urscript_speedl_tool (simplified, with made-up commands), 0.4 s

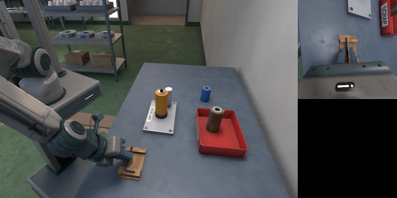R -88 493 358, 52 79 33, 86 -50 -15, 13. Camera 523, -2 59 81, 100 3 0

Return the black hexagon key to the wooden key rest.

speedl(in_tool([0.086, 0.005, -0.161, 0.20, -0.67, -0.13]), a=5)
rq_move(224)
